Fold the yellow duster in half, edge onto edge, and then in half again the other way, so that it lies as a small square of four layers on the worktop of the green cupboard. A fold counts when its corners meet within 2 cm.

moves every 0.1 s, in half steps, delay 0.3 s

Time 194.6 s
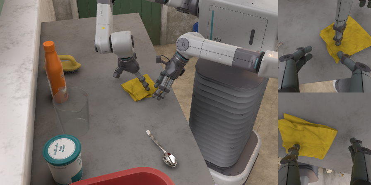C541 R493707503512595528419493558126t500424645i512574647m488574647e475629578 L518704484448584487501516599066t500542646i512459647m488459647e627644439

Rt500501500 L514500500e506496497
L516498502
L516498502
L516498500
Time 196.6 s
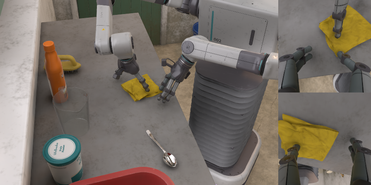C541 R493707504512595528419493558126t500425646i512574647m488574647e475630579 L524706484448584487501516599066t500542646i512459647m488459647e630644437

R502488500 L504482500
R502478502 L510474497
R499466504 L517468492
R485454510t500500499 L522468485
R472450518 L526472485
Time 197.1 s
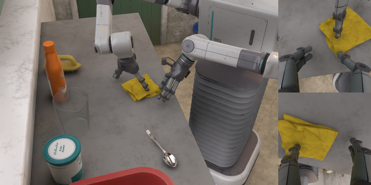C541 R493705503512595528419493558126t500425646i512574647m488574647e475629579 L524704484448584487501516599066t500542646i512459647m488459647e631643437

R467458524 L522482485
R467468526t500499500 L517488488
R480480517 L511494491
L506496497
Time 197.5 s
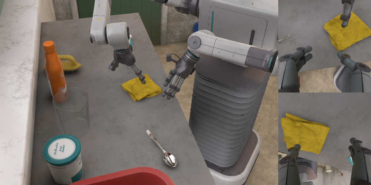C541 R488696507512595528419493559126t500426645i512574647m488574647e475627584 L529699480447584487501516599066t500542646i512459647m488459647e637641435

hold
hold
R519502504
R537506505
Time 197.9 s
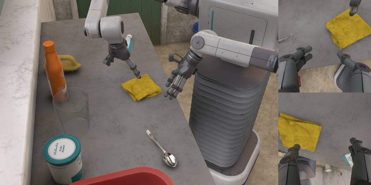C541 R485694509512595528419493558126t500425646i512574647m488574647e475627586 L530698479447584487502516599066t500542646i512459647m488459647e638641435

R551512506 L496498502
R555518505e497508490 L488498503
R553528505 L481502506
R545534504 L477504509
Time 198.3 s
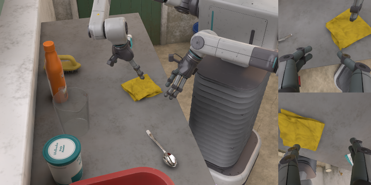C541 R491696509511595528419493558126t500425646i512574647m488574647e475627586 L529698479447584487501516599066t500542646i512459647m488459647e638641435

R531536504 L477510509
R518530502 L479510509
R510522501 L487514506
R504512501 L493516507
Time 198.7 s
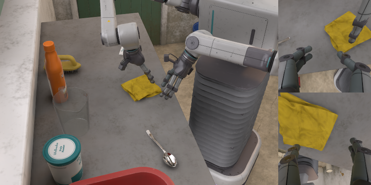C541 R500703510511595528419492558126t500425646i512574647m488574647e475629585 L524700481448584487502516599066t500542646i512459647m488459647e633641437

R502504502 L499514506
L505512505
L511510505
L514508502
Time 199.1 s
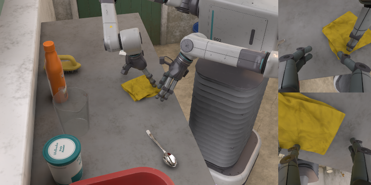C541 R501707510512595528419493558126t500425645i512574647m488574647e474630584 L522703482448584487501516599066t500542646i512459647m488459647e630643438

L514506502
L512504501
L510504499
L506504499
